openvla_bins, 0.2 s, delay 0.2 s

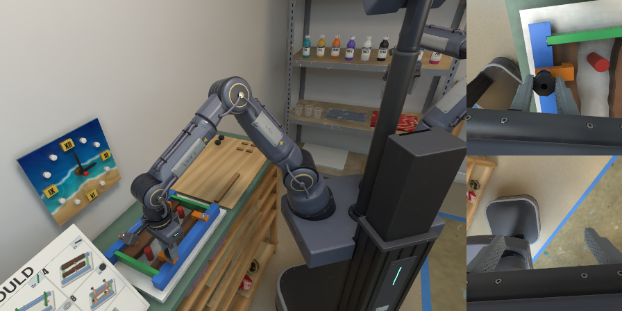R 660 -250 1096, 7 83 56, 98 -17 12, 110. L -177 267 759, 8 83 56, -78 -30 55, 29. Base. Camera 1591, -7 -83 -56

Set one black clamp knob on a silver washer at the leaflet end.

128 128 128 128 128 128 255 128 128 128 129 143 138 0 128 128 128
